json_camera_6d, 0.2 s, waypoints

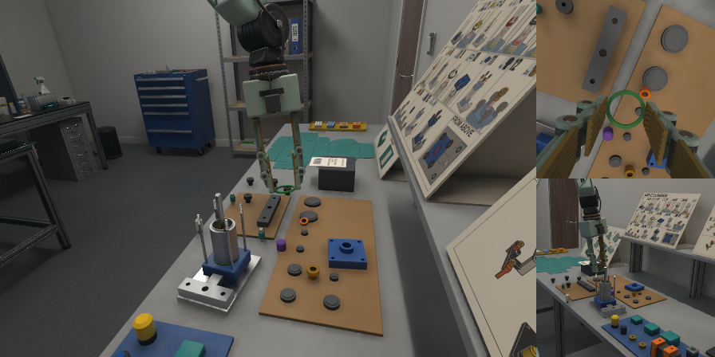R 38 4 741, 15 95 28, 99 -13 -6, 52. Camera 1248, -5 -91 -42
{"arm": {"position": [0.038, 0.004, 0.741], "rotation": [0.019, -0.290, 0.957, 0.989, -0.133, -0.060], "gripper": 0.052}}

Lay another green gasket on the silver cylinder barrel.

{"arm": {"position": [0.007, -0.004, 0.697], "rotation": [0.091, -0.318, 0.944, 0.990, -0.076, -0.121], "gripper": 0.043}}
